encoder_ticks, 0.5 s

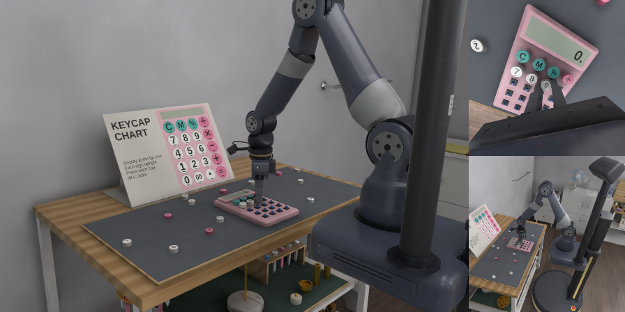R joints -2 43 102 0 35 -43, 455 18 45, 0 0 -100, 71 -71 0, 20. Torso joints 521. Base. Camera -334 840 474, 71 -65 -26, -67 -74 1
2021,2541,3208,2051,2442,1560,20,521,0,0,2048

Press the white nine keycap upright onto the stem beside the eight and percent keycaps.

2021,2544,3210,2050,2436,1561,30,520,0,0,2048
